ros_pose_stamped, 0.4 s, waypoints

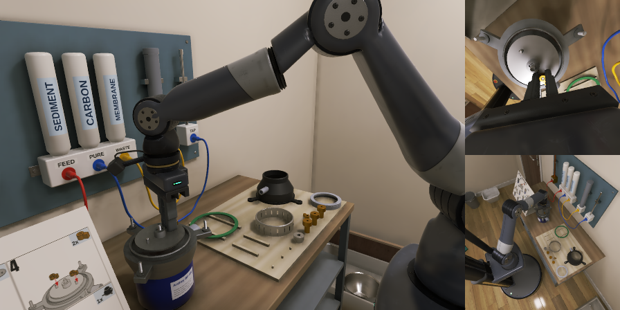R 543 265 155, 1 0 -100, 97 -23 1, 13. Base. Camera 100 582 457, 61 -73 -29, -77 -63 -4
pose: {position: {x: 0.5425, y: 0.2652, z: 0.1546}, orientation: {x: 0.784, y: 0.621, z: 0.004, w: 0.006}}
gripper: {position: 0.0134}
base: {forward: 0.0000, left: 0.0000, turn_left: 0.000}

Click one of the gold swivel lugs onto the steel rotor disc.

pose: {position: {x: 0.5400, y: 0.2657, z: 0.1567}, orientation: {x: 0.781, y: 0.624, z: 0.001, w: 0.003}}
gripper: {position: 0.0000}
base: {forward: -0.0002, left: 0.0000, turn_left: 0.000}
